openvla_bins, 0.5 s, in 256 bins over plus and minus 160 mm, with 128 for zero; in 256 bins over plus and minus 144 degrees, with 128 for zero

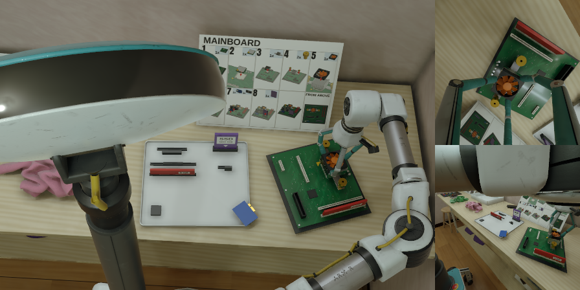R 345 45 1574, -3 48 88, -96 23 -16, 61, tips 0 -33 198, 32 21 199, -33 20 199. Base. Camera 1472, 3 -48 -88

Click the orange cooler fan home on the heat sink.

128 125 122 128 128 128 67 128 127 128 128 127 127 128 128 128 128 128 128
